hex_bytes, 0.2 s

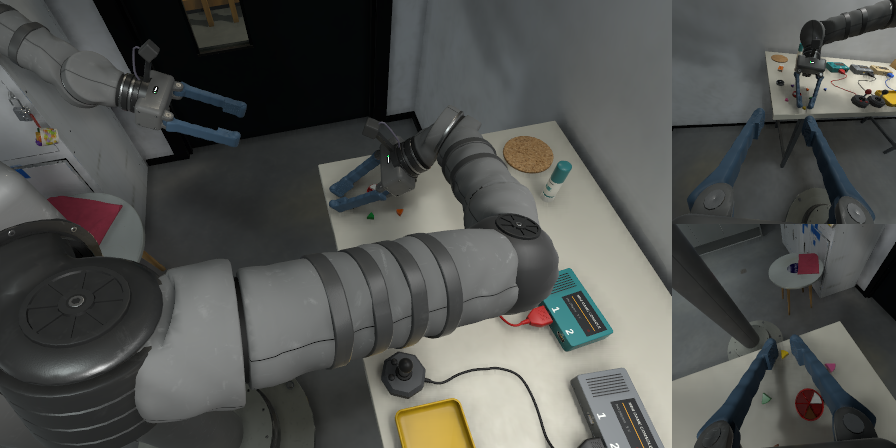R -32 706 520, -76 65 1, 2 0 100, 20. L -220 583 608, 91 41 -4, -4 0 -100, 60. Camera 727, -5 84 54, 100 5 0

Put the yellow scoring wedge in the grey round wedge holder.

7FB80180580B8017F6D6B800800800800800800842
